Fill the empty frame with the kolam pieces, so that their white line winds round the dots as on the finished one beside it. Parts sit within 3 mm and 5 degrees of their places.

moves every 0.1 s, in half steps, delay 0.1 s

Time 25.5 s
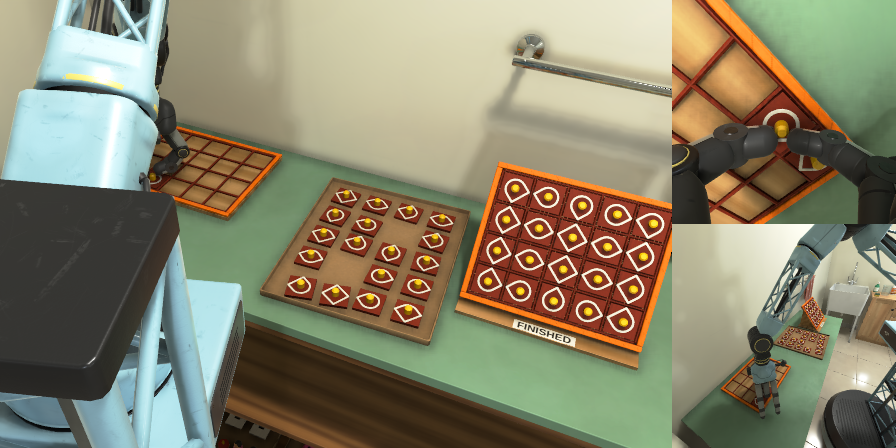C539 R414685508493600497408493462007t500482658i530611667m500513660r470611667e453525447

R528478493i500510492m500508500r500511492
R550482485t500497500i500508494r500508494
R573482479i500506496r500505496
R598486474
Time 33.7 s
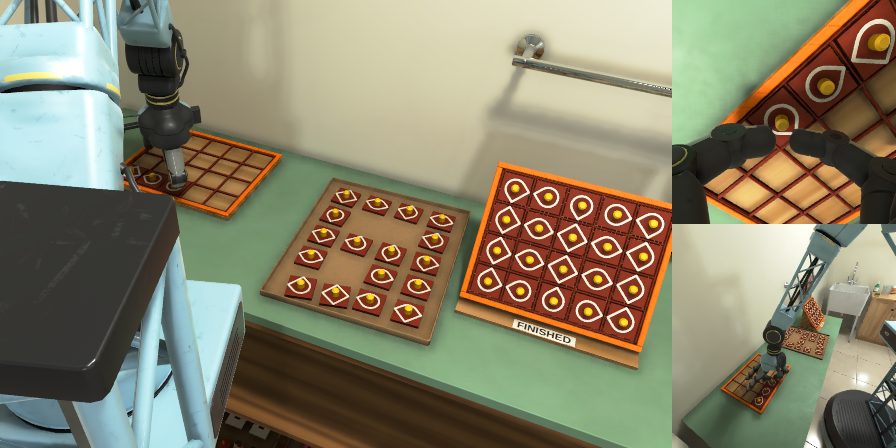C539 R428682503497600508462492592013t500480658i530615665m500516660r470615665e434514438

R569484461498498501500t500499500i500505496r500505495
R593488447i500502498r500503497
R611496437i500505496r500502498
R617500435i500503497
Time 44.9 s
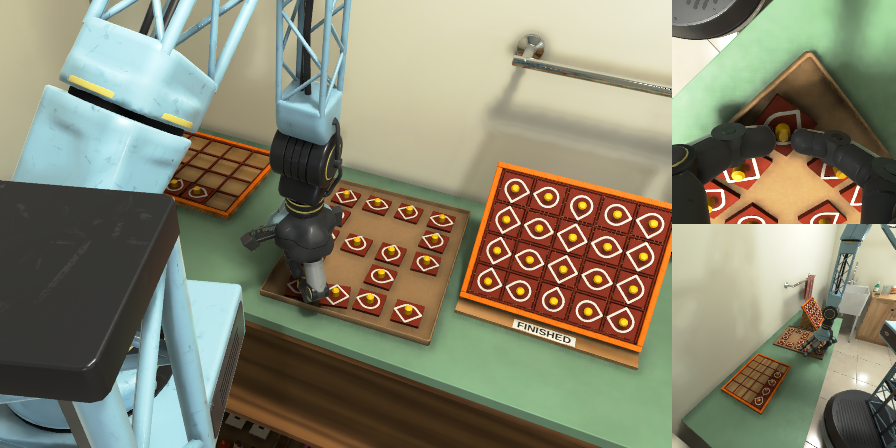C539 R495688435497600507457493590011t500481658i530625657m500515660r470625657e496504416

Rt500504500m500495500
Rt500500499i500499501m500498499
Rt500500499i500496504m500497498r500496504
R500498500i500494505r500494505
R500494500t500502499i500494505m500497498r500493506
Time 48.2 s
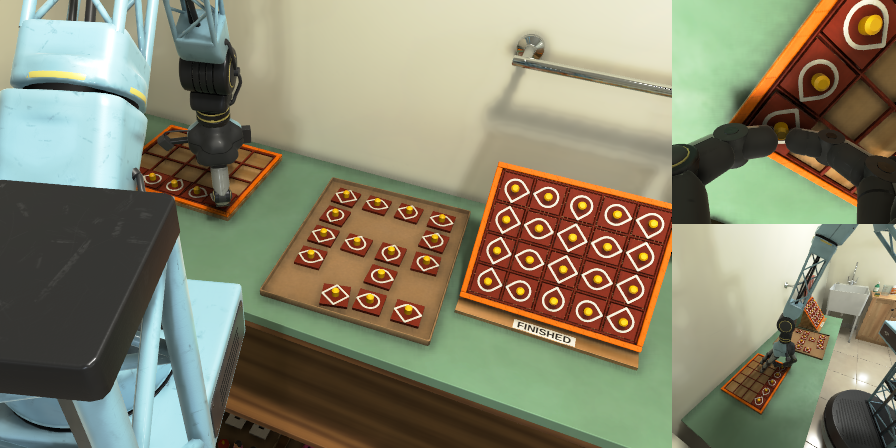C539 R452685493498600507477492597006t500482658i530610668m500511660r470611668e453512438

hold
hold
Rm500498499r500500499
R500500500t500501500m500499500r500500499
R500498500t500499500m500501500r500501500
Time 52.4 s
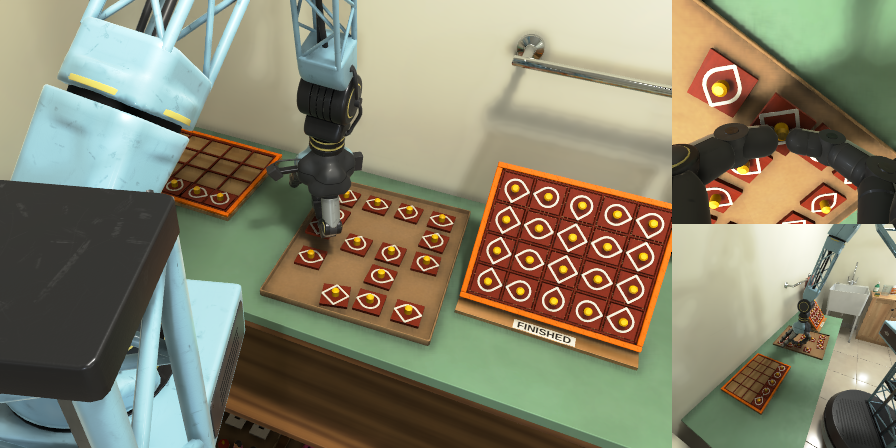C539 R503682470498600508474492596006t500483658i530614665m500512660r470615665e492507422

R435466538500472500500i500497502
R414478550500462500500
R402492560500454500500
R393500565500450500500
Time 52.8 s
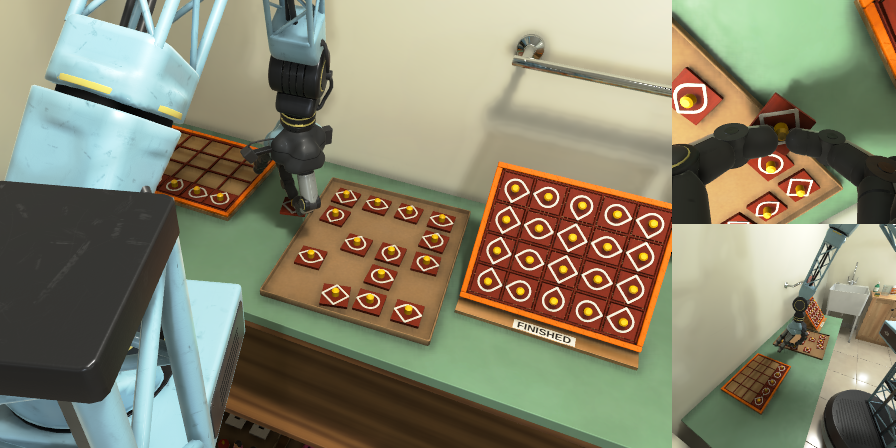C539 R487676479496600507451492587006t500483658i530611667m500512660r470611668e485503422

R392500563500450500500
R392500563500452500500
R393500565500452500500
R393500565501452502500
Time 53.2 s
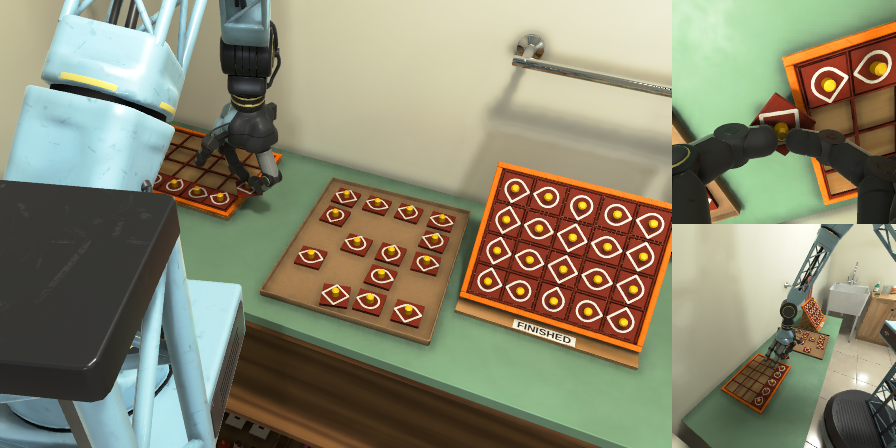C539 R464676493494600505423493563006t500483658i530610668m500512660r470611668e476507430

R393500562501452502500
R394500564501450502500
R393500565501450502500
R392500563501452502500
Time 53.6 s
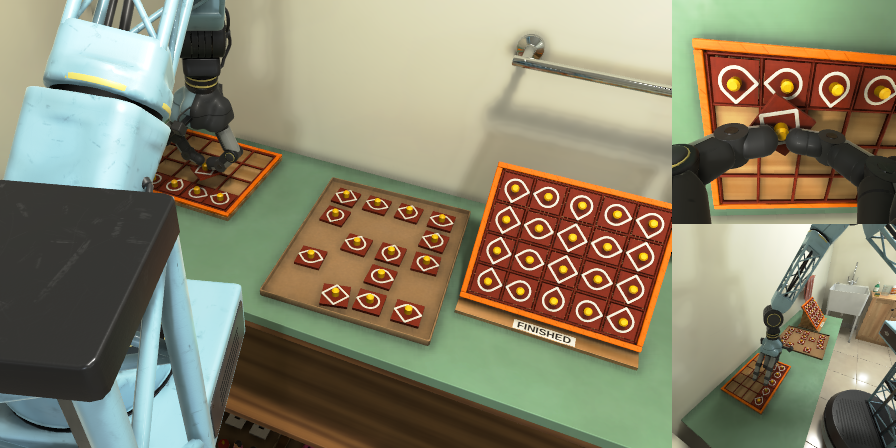C539 R440676507493600502405492530006t500483658i530610668m500512660r470611668e469514438

R393500562501452502500
R399506560503454500500
R410514554503460500500
R426522543500468500500
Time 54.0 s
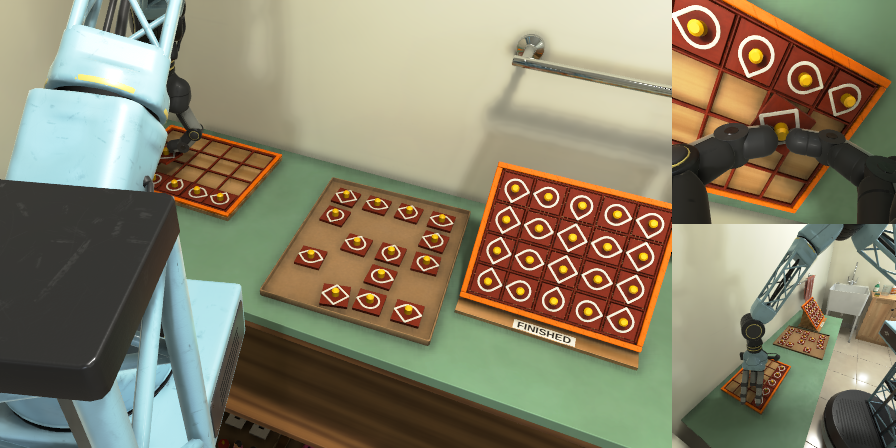C539 R418677520492600500400492495006t500483658i530610668m500512660r470611668e461524446

R446526532500476500500
R467524520501484502500
R483518511501492502500
hold
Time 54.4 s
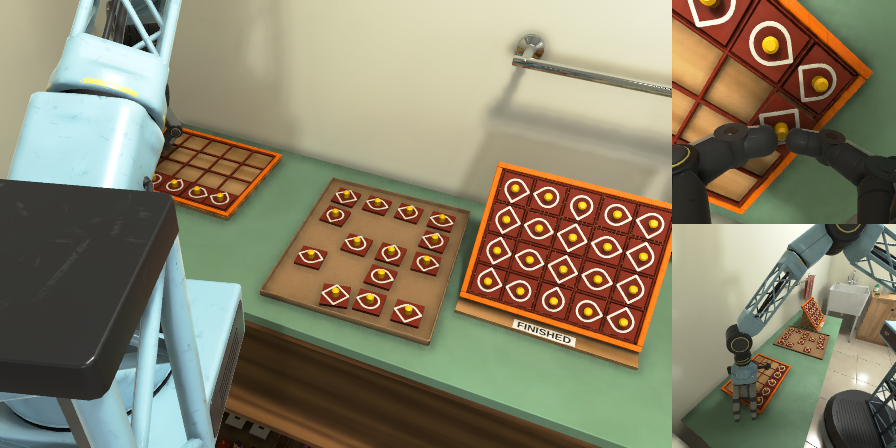C539 R407682526492600498403492479006t500483658i530610668m500512660r470611668e455535453

R498502501503500500500
hold
hold
R499504498
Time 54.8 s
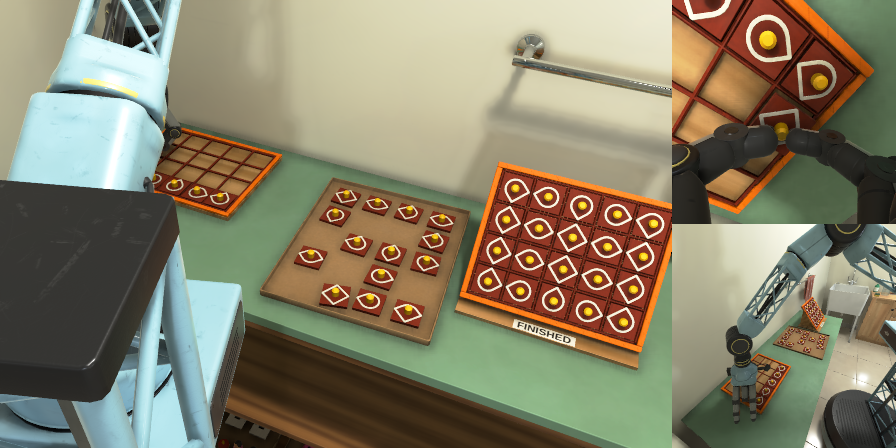C539 R407683526492600499403492479006t500483658i530610668m500512660r470611668e455536453

R497508500
R497512500
R500514500
R500512500
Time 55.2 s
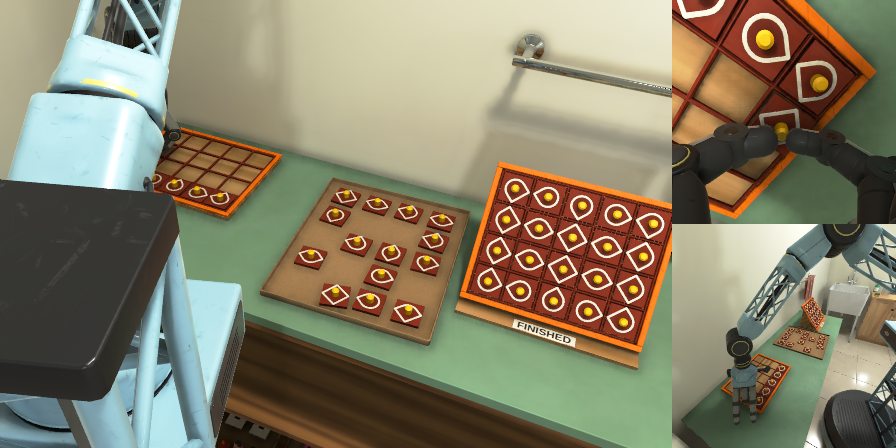C539 R406685526492600499403492479006t500483658i530610668m500512660r470611668e454537454

R501508502
R500506500
hold
hold
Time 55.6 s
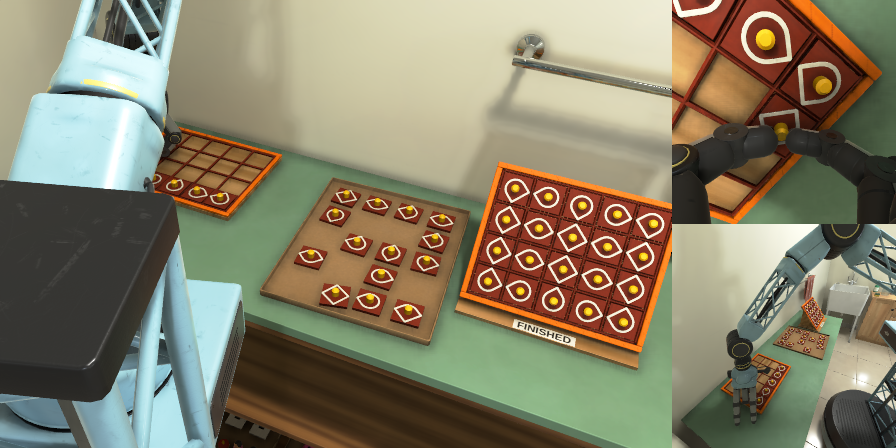C539 R406687526492600499403492479006t500482658i530610668m500512660r470611668e454538454

hold
Rm500498499
R500498500t500501500m500499500
Rt500499500m500501500
R501494502
R501484502t500498500m500502500
R503472500t500496500i500505496m500505500r500505496
R513474494t500493500i500510493m500508500r500509493
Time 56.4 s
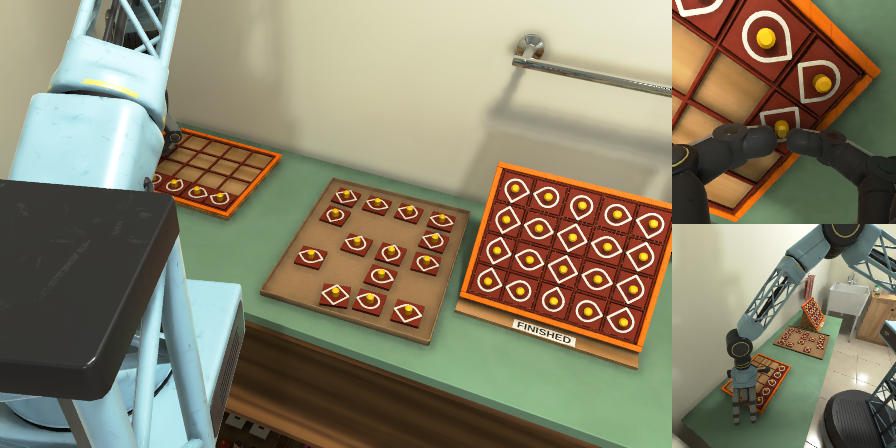C539 R407685526492600499403492479007t500482658i530610668m500512660r470611668e454537454

R526480491497498500500i500511492m500508500r500511492
R551482487t500497500i500509493r500509493
R573480482500498500500r500506495
R598486474500496500500i500503497
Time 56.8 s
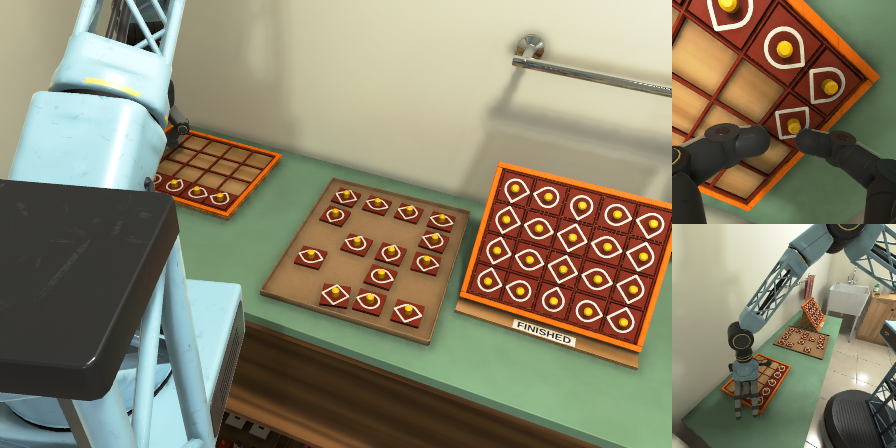C539 R412680525493600498403492478021t500476658i530621660m500521660r470622660e459533451

R617494469500494500500i500502498
R624500468
R625500467498496501500
R624500468497496500500
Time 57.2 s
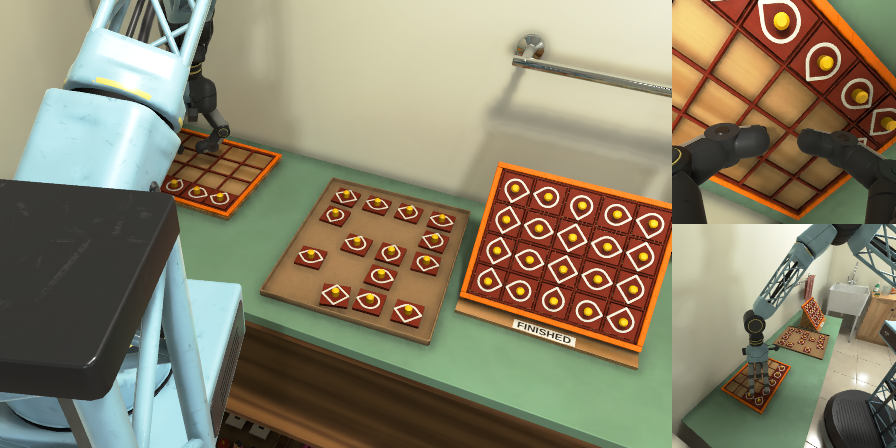C539 R436678519492600499404492475022t500476658i530624657m500521660r470624657e474527445

R624502468499496498500
R623500466500494500500
R624498465
R627498468499496498500
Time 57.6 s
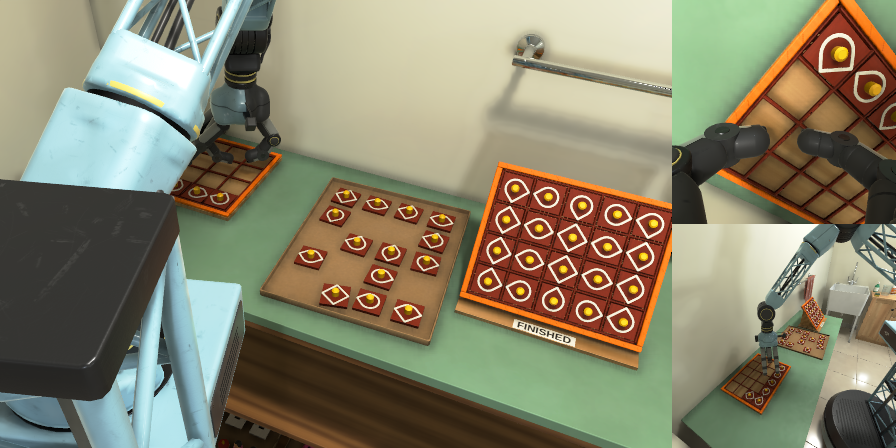C539 R463679512492600498405492471022t500476658i530624657m500522660r470624657e491524438

R624500468499496498500
R621502468500496500500
R623500466500496500500
R624500468499496498500
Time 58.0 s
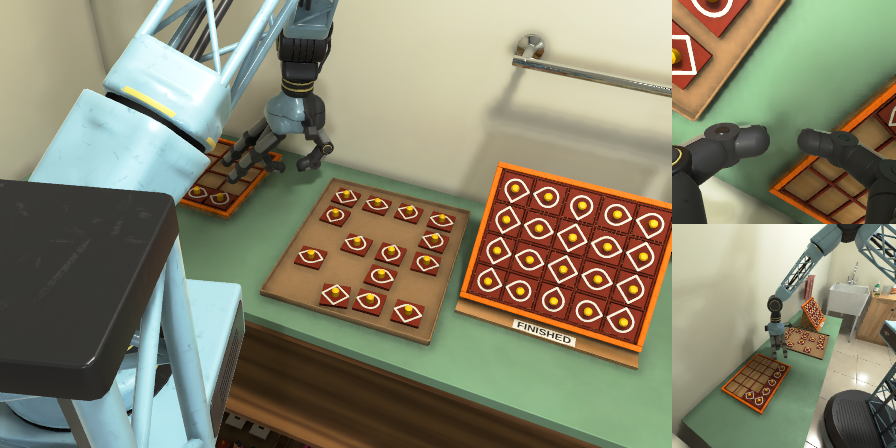C539 R490678505492600497406492468022t500476658i530624657m500522660r470624657e507524430

R622500469499496498500
R617504469500496500500
R606508472500496500500
R582512477
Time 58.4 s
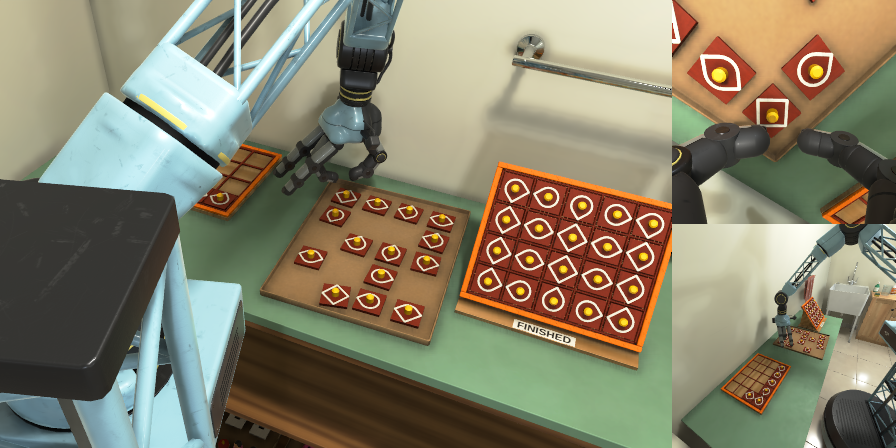C539 R516679498492600497407492465022t500476658i530624657m500522660r470624657e521526420

R560514485500498497500
R538512489
R521510493
R509506498500500500500
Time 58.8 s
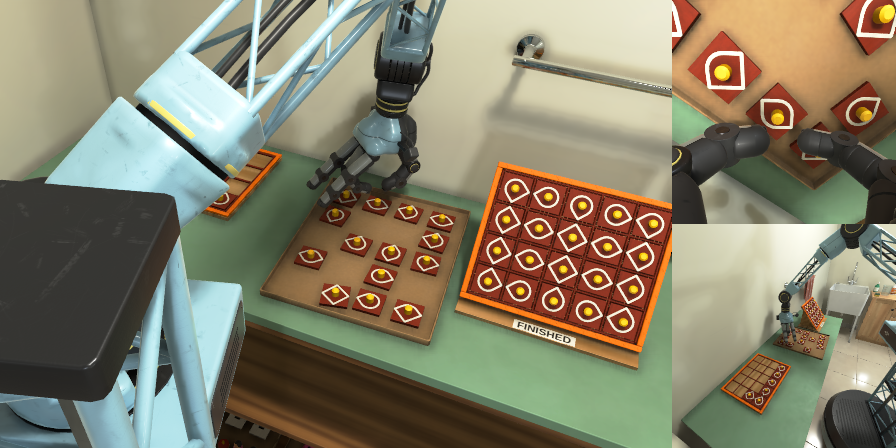C539 R530681494493600497407492463022t500476658i530624657m500521660r470624657e527529417

hold
hold
hold
R498512501t500504500m500496500
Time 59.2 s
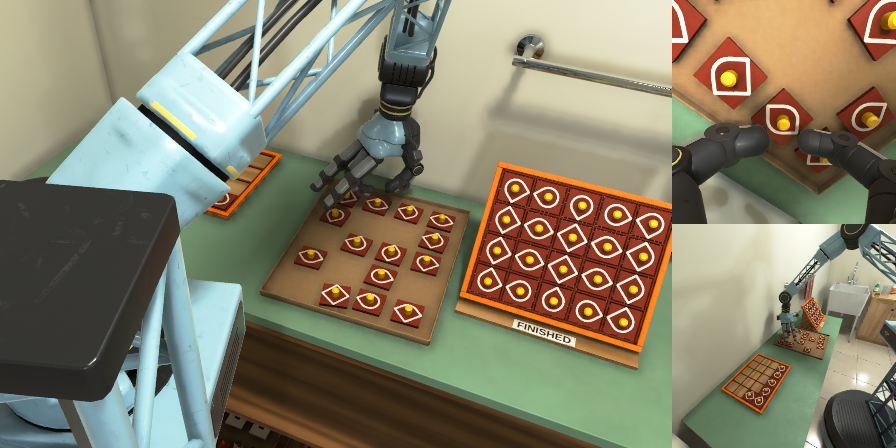C539 R531682494493600497407492463022t500476658i530624657m500521660r470624657e528530416

R497524503t500505500m500495500
R495528504m500495500
R496522501t500504500m500495500
R497512500t500503500m500495500
